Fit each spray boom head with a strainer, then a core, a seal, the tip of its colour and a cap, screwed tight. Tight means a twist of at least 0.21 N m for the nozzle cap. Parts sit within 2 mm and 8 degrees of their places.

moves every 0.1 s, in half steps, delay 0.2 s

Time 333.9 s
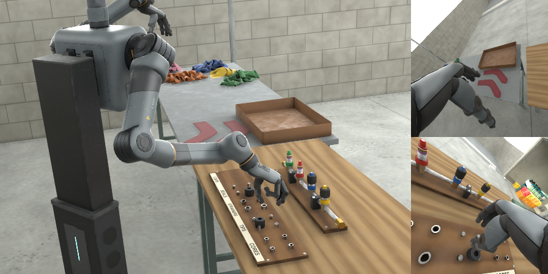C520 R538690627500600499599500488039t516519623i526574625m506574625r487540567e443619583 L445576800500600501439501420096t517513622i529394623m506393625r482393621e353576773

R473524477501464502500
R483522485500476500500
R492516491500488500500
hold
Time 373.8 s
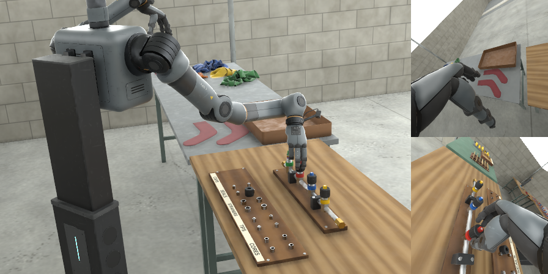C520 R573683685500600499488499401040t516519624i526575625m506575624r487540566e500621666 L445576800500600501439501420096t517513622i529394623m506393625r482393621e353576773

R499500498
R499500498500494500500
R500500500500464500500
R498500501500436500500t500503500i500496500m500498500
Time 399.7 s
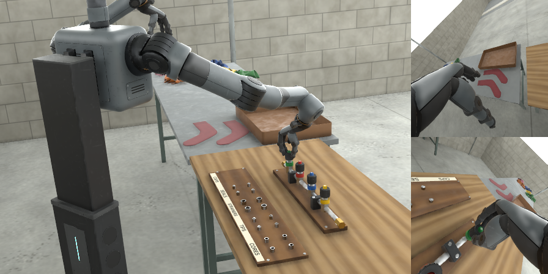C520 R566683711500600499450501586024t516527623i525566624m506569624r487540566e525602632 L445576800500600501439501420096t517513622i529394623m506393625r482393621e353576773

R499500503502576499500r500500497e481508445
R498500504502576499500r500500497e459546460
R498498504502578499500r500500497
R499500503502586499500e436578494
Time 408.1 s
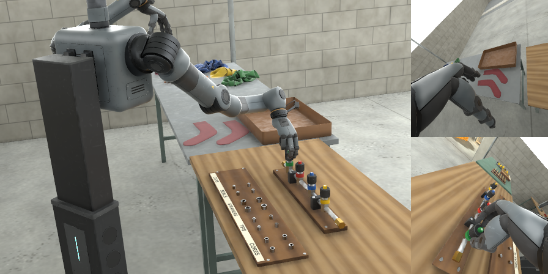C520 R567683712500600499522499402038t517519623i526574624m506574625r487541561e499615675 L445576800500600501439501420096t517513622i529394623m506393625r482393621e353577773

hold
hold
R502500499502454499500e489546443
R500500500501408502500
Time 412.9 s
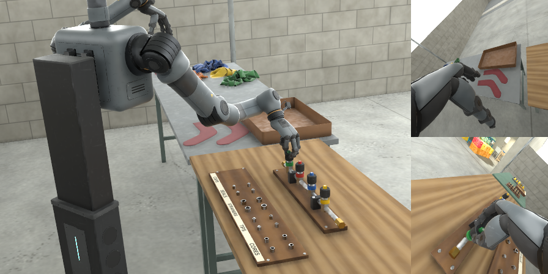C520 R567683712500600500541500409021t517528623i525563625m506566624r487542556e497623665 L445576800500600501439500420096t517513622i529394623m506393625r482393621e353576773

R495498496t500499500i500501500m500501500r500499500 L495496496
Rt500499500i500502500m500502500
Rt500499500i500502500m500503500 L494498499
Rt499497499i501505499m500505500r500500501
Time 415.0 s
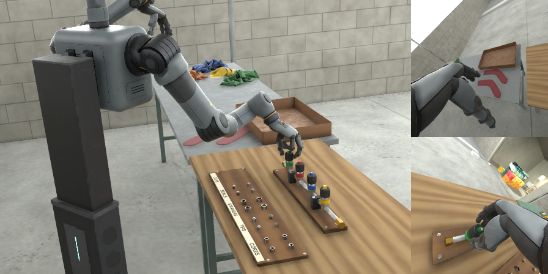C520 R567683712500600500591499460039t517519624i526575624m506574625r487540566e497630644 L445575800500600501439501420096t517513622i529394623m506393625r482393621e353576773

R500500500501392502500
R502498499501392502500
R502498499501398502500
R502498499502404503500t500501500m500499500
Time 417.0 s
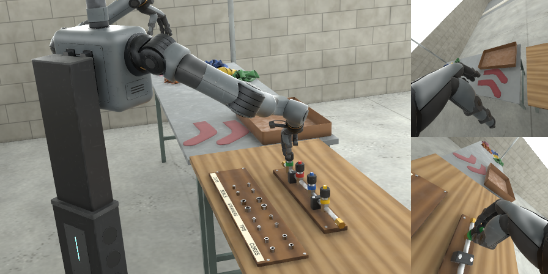C520 R565683711500600499506501600020t517529623i525563624m506568624r487540561e522603617 L445575800500600501439501420096t517513622i529394623m506393625r482393621e353577773

R506498501501590497500r500501498 L503500498
R506498498499602498500
R506498498498606497500
R507498496498604497500r500501498
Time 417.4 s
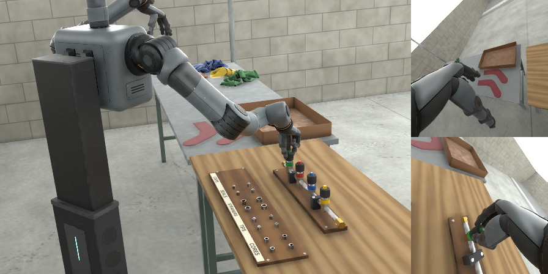C520 R565683712499600501564500577020t516529623i525563624m506568625r487541559e508618615 L445575800500600501440501420096t517513622i529394623m506393625r482393621e353576773

R506496494499592498500e471530572
R505496492499576498500
R503496491499568498500 L501496494
R502496489497568499500
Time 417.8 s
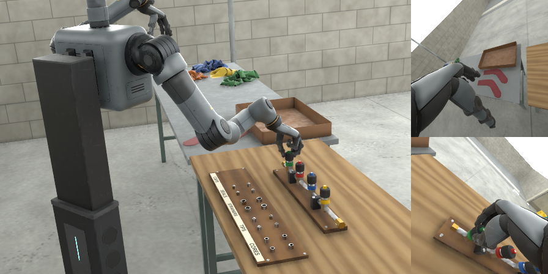C520 R566683713499600501599500512020t515529623i525563624m506568625r487542557e497630630 L445576801500600501440500420096t517513622i529394623m506393625r482393621e353576773

R502496489497568499500
R501496487497568499500
R498496487497570499500t510534485i499487495m500480491r500501500
R497496485498570501500
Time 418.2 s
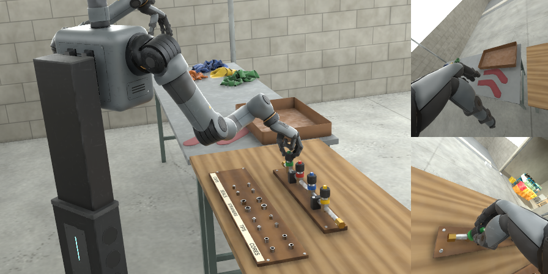C520 R567683713500600501592500462019t513529623i525562624m506569625r487542556e494631645 L445576801500600501440500420096t517513622i529394623m506393625r482393621e353576773

R497496485498570501500e515468567
R495496484498570501500e523460564
R493496486498570501500t513534485i499490496m500478490
R490496485498566501500t506526491m500484495
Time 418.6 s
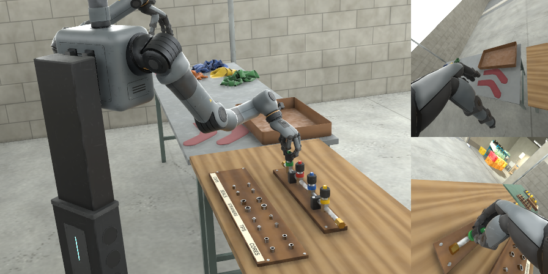C520 R568683713500600501562500422019t511529623i525560624m506570625r486543556e496626661 L446576801500600500439500420096t517513622i529394623m506393625r482393621e353577773

R485494488498542501500t497508498i500499500m500495499 L488496493
Rt490494501i500506502m500501501
R481494489499504503500t493494501i501507502m500502500
Rt493495500i501507501m500502500 L486494493
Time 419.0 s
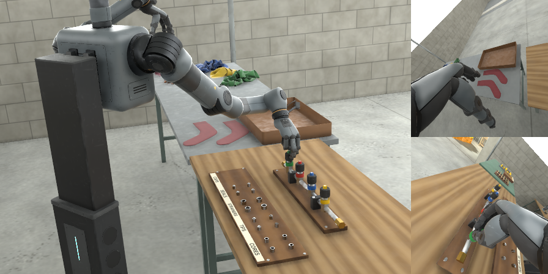C520 R569684713501600500524500403012t519534622i524554622m506570625r486543556e500616674 L447576801500600500439500420096t517513622i529394623m506393625r482393621e353577773

R487498494t495499499i500503500m500503500
R496500501t498496499i500505500m500505500r500499502
Rt502494499i501509500m500507499r500499505 L501502502
R504502502t505493500i501511500m500504499r500499505
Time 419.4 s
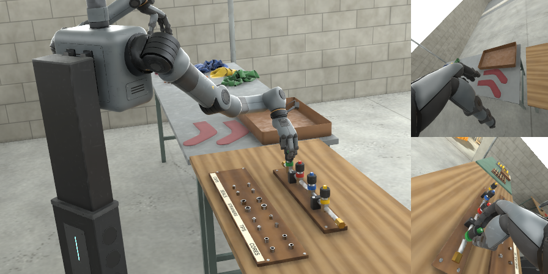C520 R567683711500600499522499402028t512523624i525565624m506572625r486543556e499616674 L445575800500600501439501421096t517513622i529394623m506393625r482393621e353577773

Rt505497500i501508500m500500499r500499505
R501498497i500502501r500499505 L499498498
Ri500499500m500498500r500499505
hold
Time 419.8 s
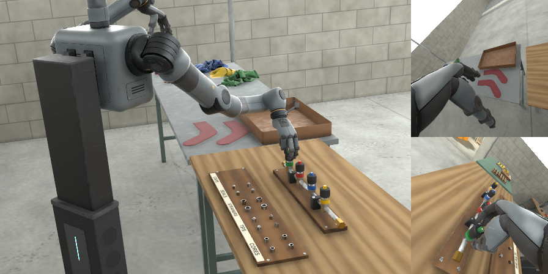C520 R567683712500600500522500403042t515518623i526575624m506577625r487542562e499616674 L445576800500600501439501420096t517513622i529394623m506393625r482393621e353577773

Rt501501501m500499500
hold
hold
hold
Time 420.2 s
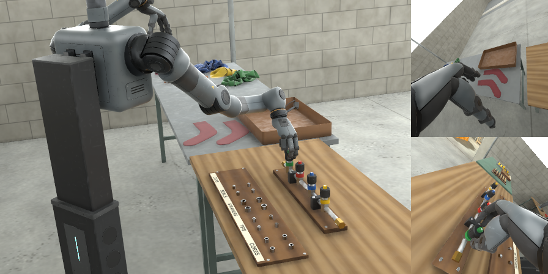C520 R567683711500600500523500403040t516518623i526574624m506575624r487541566e499616674 L445575800500600501439501420096t517513622i529394623m506393625r482393621e353577773

R500500500500464500500
R500500500500432500500t500503499i500498500m500497500
R498500497500450500500t500505499i500496500m500495500 L501498497
R498500497t500505500
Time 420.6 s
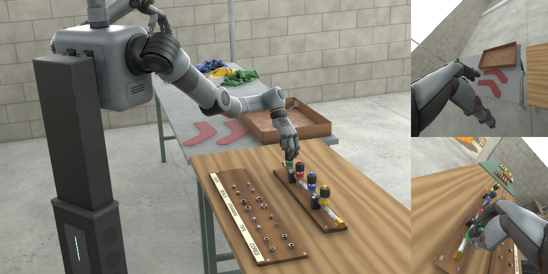C520 R567683712500600500533500406039t517519624i526574624m506575624r487541566e498619671 L445576800500600501439501420096t517513622i529394623m506393625r482393621e353577773

Ri500496500m500495500
R499502503t500498500i500496500m500495500
Ri500496500m500495500 L499502503
Ri500496500m500495500
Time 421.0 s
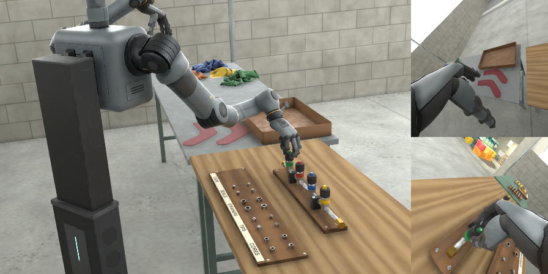C520 R567683711500600500553500415030t517523624i526570624m506570624r487541566e496624664 L445575800500600501439501420096t517513622i529394623m506393625r482393621e353577773

Ri500496500m500501500
Rt500504500i500499500m500498499
Rt501516497i500495498m500494497r500500498
Rt502528492i499489496m500487495r500500497
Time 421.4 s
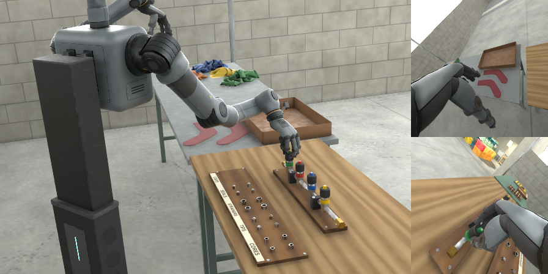C520 R567683711500600500553500415029t517521623i525567625m506566625r487541566e496624664 L445575800500600501439501420096t517513622i529394623m506393625r482393621e353577773

Rt503529490i499487495m500486494
Rt503526491i499487496r500500497
Rt504529489i499485495m500485493r500500497
R500498500500502500500t504530489m500484493
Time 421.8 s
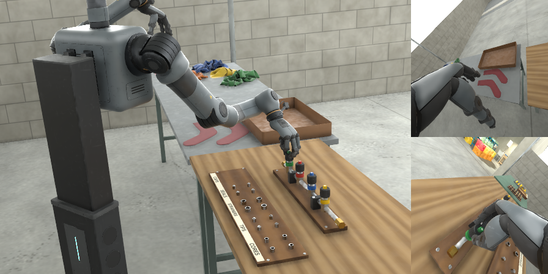C520 R567683712500600500553500415022t516527623i525566624m506565624r487541564e496624664 L445576800500600501439501420096t517513622i529394623m506393625r482393621e353577773

R500498500500518500500i499485495r500500497
R500498500500534500500
R500498500500542500500
R499498498500542500500t508530488r500501497
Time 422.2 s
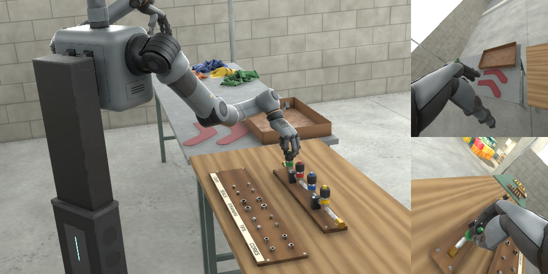C520 R567683712500600500548500412022t515527623i525565624m506565624r487541561e497623666 L445575800500600501439501420096t517513622i529394623m506393625r482393621e353577773

R497498499500526500500
R497498499500510500500
hold
hold
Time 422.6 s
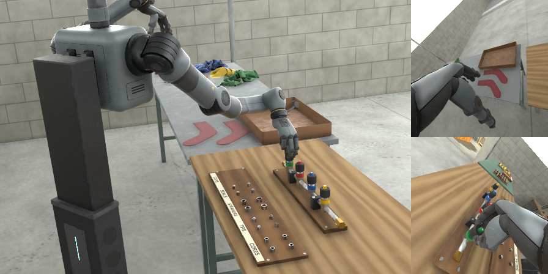C520 R567683712500600500524500403021t513527622i525564624m506566624r487542557e499616674 L445576800500600501439501420096t517513622i529394623m506393625r482393621e353577773

Rt509530488m500483492r500501499
hold
Rt507523493i499490497m500487495r500501500
Rt502508498i500496499m500495498r500500501
Rt499499500i500501500m500501500r500499501
Rt499499500i500501500m500501500
Rt500499500i500502500m500502500
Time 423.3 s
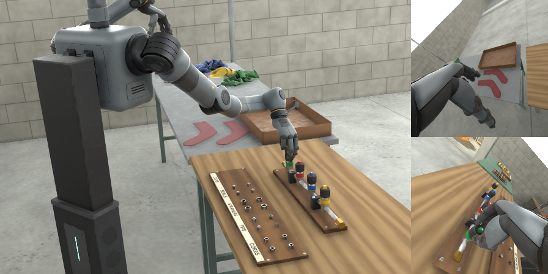C520 R567683712500600500523500403022t515526623i525565624m506566624r486543557e499616674 L445576800500600501439501420096t517513622i529394623m506393625r482393621e353577773

Rt500499500i500502500m500502500
Rt501495500i501506500m500506500r500500501
Rt502494500i501509500m500506500r500499505
Ri501506500r500498506
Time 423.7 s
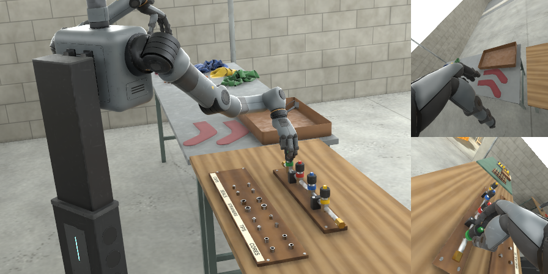C520 R567683712500600500523500403028t514524623i525568624m506568624r487542557e499616674 L445576800500600501439501420096t517513622i529394623m506393625r482393621e353577773

Rt502498500r500498506
Rt501500501i500500501m500501500r500500505
hold
hold
